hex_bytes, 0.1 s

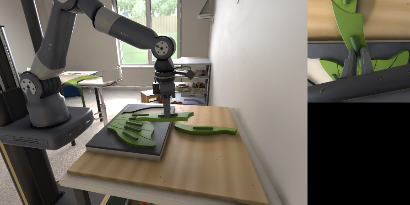R 37 251 556, 3 100 0, 5 0 -100, 12. Base. Camera 348, -2 35 94, 100 4 0

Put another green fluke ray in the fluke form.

7746F98047FB7F87B6FFF800800800
